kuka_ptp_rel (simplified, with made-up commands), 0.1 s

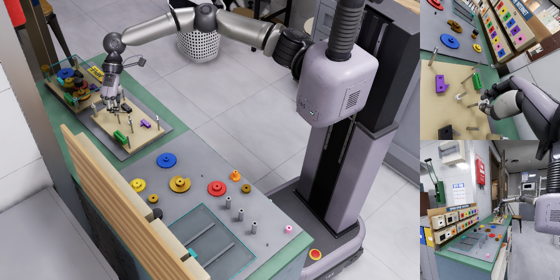R joints 108 59 55 53 -36 -63 -68, 571 -387 90, 0 0 -100, 69 72 0, 4, tips 12 29 104, 20 45 106, 5 48 105, -8 36 48. Torso joints 657. Base. Camera 845 648 1054, -35 -58 -74, -85 52 0

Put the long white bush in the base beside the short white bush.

PTP_REL {A1 -0.88, A2 0.45, A3 0.77, A4 -0.25, A5 1.37, A6 0.16, A7 -1.12}
GRIP(0.0)
